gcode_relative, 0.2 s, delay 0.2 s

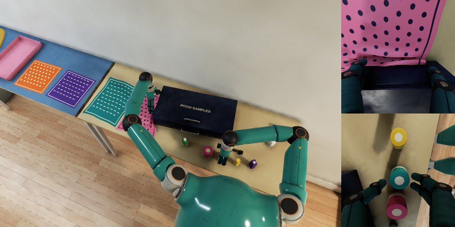R 331 35 56, 1 0 -100, -100 3 -1, 52, tips 0 -34 145, 12 36 147, -12 34 147. L 570 495 58, 0 -16 -99, 100 -7 1, 126, tips 0 75 146, 12 -74 146, -12 -74 146. Base. Camera -173 132 1329, 47 17 -87, 27 -96 -4

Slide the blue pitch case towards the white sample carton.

T1 G91 G1 X5.0 Y-7.4 Z35.0 A-0.2 B-2.3 C-0.4 S44.5
T1 M100 (thumb) 0.0 5.0 1.0
T1 M100 (index) 0.0 -10.3 0.0
T1 M100 (middle) 0.0 -6.7 0.0
T2 G91 G1 X2.0 Y-17.9 Z0.6 A0.0 B0.1 C-0.6 S126.1
M100 (base) 0.0 0.0 -0.1
